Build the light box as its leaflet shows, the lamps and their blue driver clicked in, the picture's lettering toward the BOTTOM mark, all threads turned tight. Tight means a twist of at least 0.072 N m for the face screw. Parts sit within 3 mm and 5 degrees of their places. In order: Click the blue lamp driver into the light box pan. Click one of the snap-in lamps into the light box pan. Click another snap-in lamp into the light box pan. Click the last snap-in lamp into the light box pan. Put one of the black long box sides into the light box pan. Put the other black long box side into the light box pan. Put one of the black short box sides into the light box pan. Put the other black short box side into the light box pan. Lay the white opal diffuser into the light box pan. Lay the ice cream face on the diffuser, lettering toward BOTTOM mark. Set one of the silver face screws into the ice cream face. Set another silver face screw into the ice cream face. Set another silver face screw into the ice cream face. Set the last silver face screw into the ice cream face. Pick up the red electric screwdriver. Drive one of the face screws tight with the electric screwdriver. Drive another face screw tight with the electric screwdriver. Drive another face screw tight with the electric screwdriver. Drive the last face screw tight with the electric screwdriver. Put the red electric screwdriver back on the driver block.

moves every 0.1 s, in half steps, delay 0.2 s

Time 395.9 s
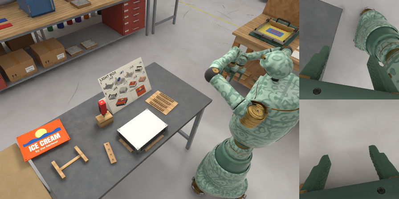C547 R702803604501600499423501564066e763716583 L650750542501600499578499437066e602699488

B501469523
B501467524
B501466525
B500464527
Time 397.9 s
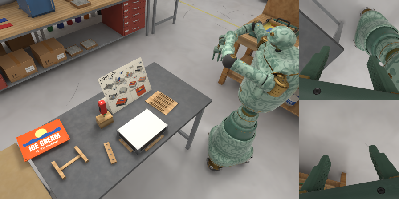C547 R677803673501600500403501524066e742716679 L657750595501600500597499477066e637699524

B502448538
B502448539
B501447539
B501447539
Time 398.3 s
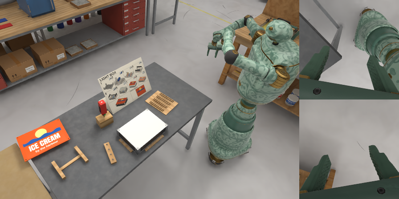C547 R666803688501600500401501513066e730716701 L656750608501600500599499488066e643699535

B502447539
B502447539
B502446540
B502447539
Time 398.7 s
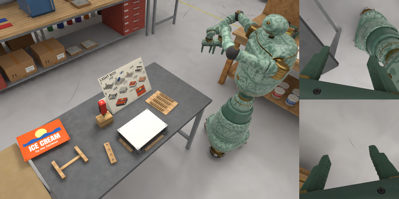C547 R654803702501600500400501501066e716716722 L652750621501600500600499500066e648699547

B502447539
B502447539
B502447539
B502448538
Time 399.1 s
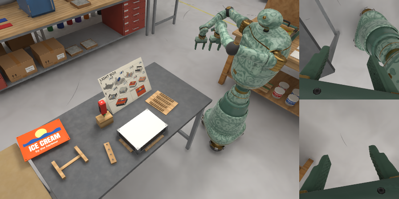C547 R639803714501600500401501489066e698716742 L647750634501600500599499512066e652699560

B502448538
B501450537
B501450537
B502450537
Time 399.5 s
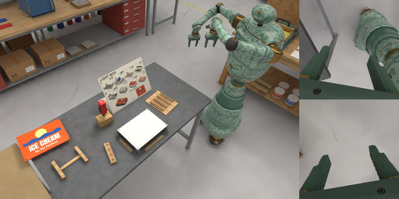C547 R624803725501600500402501478066e679716759 L641750646501600500597499523066e654699573

B502451536
B502451536
B501453535
B501454534
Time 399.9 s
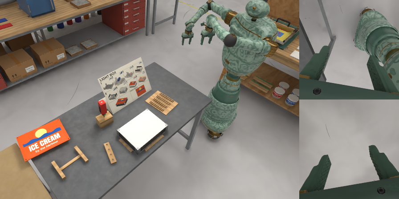C547 R608803733501600501405501468066e660716773 L634750657501600500594499533066e655699586

B501454533
B502455533
B502457532
B501458531
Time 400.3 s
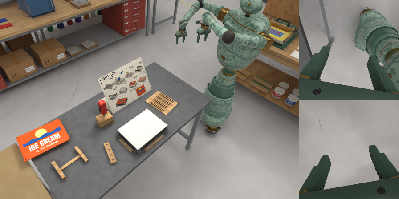C547 R591803740501600501410501457066e635716787 L625750667501600500590499544066e653699600

B501459530
B501460529
B501462528
B501464527
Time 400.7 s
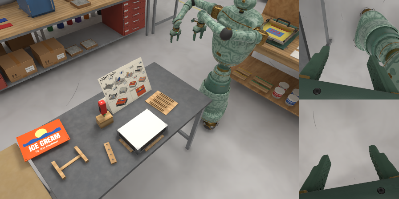C547 R577803744501600501414501449066e616716794 L617750674501600500586499552066e652699611

B501465526
B501466525
B500468523
B500470522
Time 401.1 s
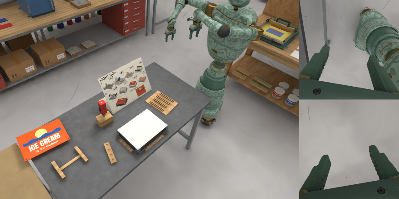C547 R566803746501600501417501444066e604716799 L611750679501600501582499557066e650699617

B501472521
B501473520
B500474519
B500476518
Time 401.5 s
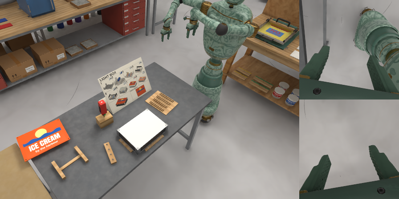C547 R554803747501600501422501438066e586716803 L604750684501600501578499563066e647699626

B501478516
B501480514
B500482513
B500484512
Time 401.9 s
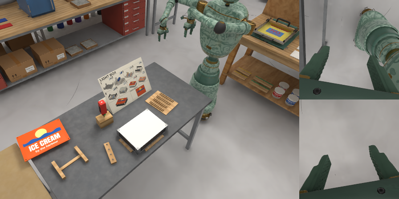C547 R547803748501600501424501434066e578716805 L600750687501600501575499566066e645699630

B500486511
B500488509
B500490508
B500491506
